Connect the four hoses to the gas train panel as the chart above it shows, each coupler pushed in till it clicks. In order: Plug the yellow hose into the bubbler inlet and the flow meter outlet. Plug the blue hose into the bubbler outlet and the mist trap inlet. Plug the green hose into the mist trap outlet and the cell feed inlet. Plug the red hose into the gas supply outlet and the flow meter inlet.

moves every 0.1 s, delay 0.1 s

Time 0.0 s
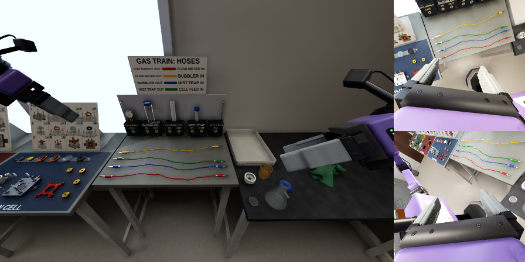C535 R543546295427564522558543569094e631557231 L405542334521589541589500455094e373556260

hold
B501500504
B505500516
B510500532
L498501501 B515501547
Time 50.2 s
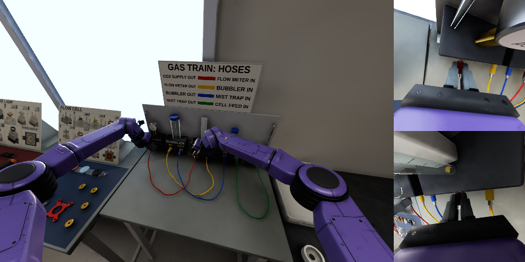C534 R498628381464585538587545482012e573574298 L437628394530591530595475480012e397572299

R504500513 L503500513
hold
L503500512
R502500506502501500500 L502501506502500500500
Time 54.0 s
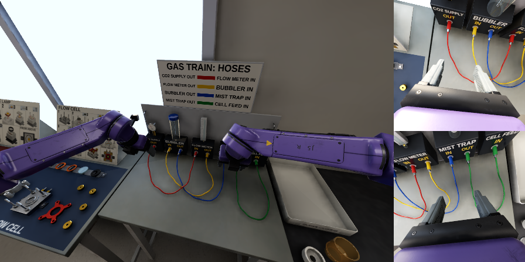C535 R533602338509591541598500479070e600540273 L443602357508591541598500479070e379561275

hold
hold
hold
hold
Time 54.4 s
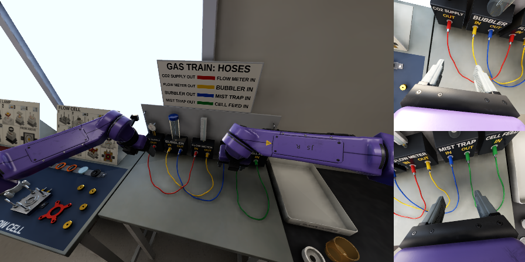C535 R533602338509591541598500479070e600540273 L443602357508591541598500479070e378561276

hold
hold
hold
hold
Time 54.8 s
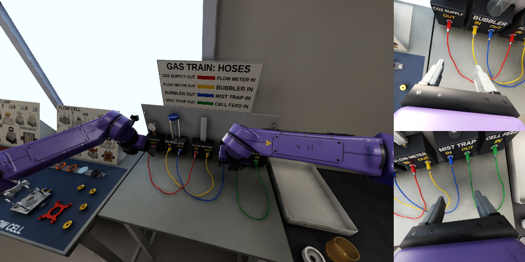C535 R533602338509591541598500479070e600540273 L443602357508591541598500479070e378561276

hold
hold
hold
hold
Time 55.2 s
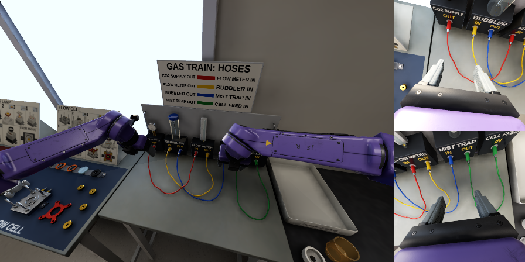C535 R533602338509591541598500479070e600540273 L443602357508591541598500479070e378561276

done
